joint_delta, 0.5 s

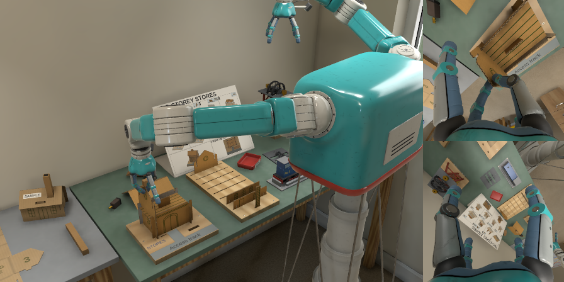R joints 105 46 -57 81 109 -116 -24, 445 -150 539, 0 0 -100, 0 100 0, 126, tips 0 -73 123, 72 0 123, 0 72 123, -72 0 123. L joints 63 88 -84 93 -84 65 -78, 419 518 181, 0 1 -100, -10 -100 -1, 0, tips 0 6 123, 79 0 121, 0 -6 123, -85 0 117. Torso joints 537. Base. Camera -550 1062 931, 67 -57 -47, -66 -75 -2

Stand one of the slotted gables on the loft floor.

Rt500500500m500500500r500500500 L495498499499497494500500t500493496i500500500m500509495r499500500 B500500500
